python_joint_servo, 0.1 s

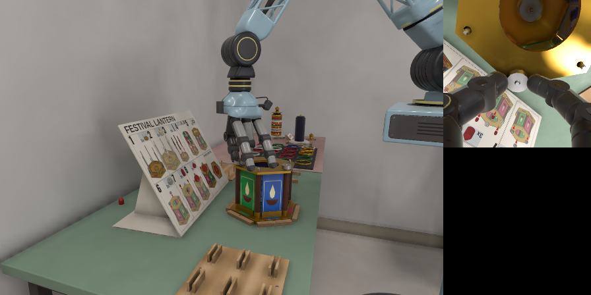R joints -26 32 17 117 -17 33 -94, 502 368 165, 0 0 -100, -85 52 0, 20, tips 0 -22 175, 30 116 163, 0 21 178, -30 117 164. Torso joints 565. Camera 108 1027 357, 55 -81 -21, -83 -57 0
arm.servo_j([-0.455, 0.561, 0.294, 2.043, -0.293, 0.577, -1.640])
arm.gripper.move(0.020)
arm.move_thumb(0.000, -0.022, 0.175)
arm.move_index(0.030, 0.116, 0.163)
arm.move_middle(0.000, 0.021, 0.178)
arm.move_ring(-0.030, 0.117, 0.164)
torso.move(0.565)

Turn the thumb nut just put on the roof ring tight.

arm.servo_j([-0.547, 0.548, 0.182, 2.044, -0.183, 0.562, -1.275])
arm.gripper.move(0.005)
arm.move_thumb(0.000, -0.016, 0.173)
arm.move_index(0.030, 0.108, 0.169)
arm.move_middle(0.000, 0.010, 0.174)
arm.move_ring(-0.030, 0.109, 0.169)
